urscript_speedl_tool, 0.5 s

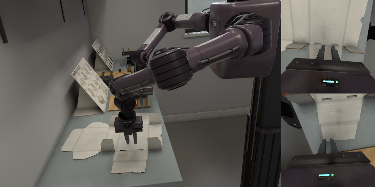R -26 566 1182, 0 100 -7, -100 0 6, 14. L -86 559 837, 2 98 22, 100 -1 -7, 21. Base. Camera 1476, -3 38 92, 100 8 0

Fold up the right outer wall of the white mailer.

speedl(in_tool([-0.066, 0.075, 0.035, 0.00, -0.38, -0.09]), a=5) # right
rq_move(222) # right
speedl(in_tool([0.060, -0.013, 0.068, 0.00, 0.03, 0.00]), a=5) # left
rq_move(115) # left
set_base([0.000, 0.000, 0.000])
